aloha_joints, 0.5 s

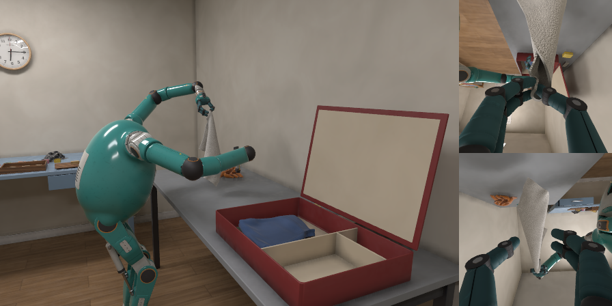R joints 48 76 -21 90 150 -73 -168, 485 -235 256, 2 96 -27, -100 2 1, 50, tips 0 -34 146, 12 33 147, -12 33 147. L joints 143 69 -97 87 -21 64 39, 487 32 473, -1 -77 -64, 100 -2 1, 0, tips 0 6 142, 12 -7 144, -12 -8 144. Torso joints 436. Base. Camera -251 -1803 608, 42 89 -18, 90 -43 0
[2.488, 1.204, -1.691, 1.511, -0.359, 1.122, 0.685, 0.00, 0.000, 0.006, 0.142, 0.012, -0.007, 0.144, -0.012, -0.008, 0.144, 0.838, 1.335, -0.368, 1.572, 2.627, -1.273, -2.926, 0.40, 0.000, -0.034, 0.146, 0.012, 0.033, 0.147, -0.012, 0.033, 0.147, 0.436, 0.000, 0.000, 0.000]

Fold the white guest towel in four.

[2.614, 1.262, -1.801, 1.682, -0.487, 0.894, 0.974, 0.00, 0.000, -0.013, 0.131, 0.012, 0.009, 0.137, -0.012, 0.008, 0.137, 0.802, 1.292, -0.287, 1.595, 2.564, -1.284, -2.872, 0.39, 0.000, -0.033, 0.146, 0.012, 0.033, 0.147, -0.012, 0.033, 0.147, 0.436, 0.000, 0.000, 0.000]
